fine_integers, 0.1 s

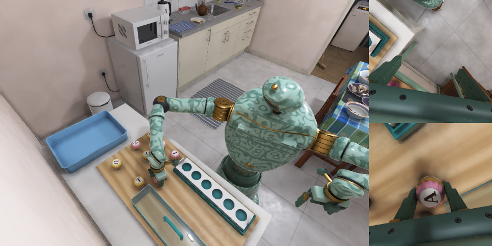R 472 -416 848, 1 0 -100, 62 79 1, 52. L 381 243 1023, 0 0 -100, -21 98 0, 110. Base. Camera 860 -144 1770, -64 -25 -72, -41 91 5
47167,-41608,84826,10211,29610,125,5246,38134,24270,102304,3249,-31246,-24,11000,0,0,0

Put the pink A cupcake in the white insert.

47176,-41560,87625,10207,29598,134,5175,38133,24270,102313,3251,-31250,-22,11000,6,15,0
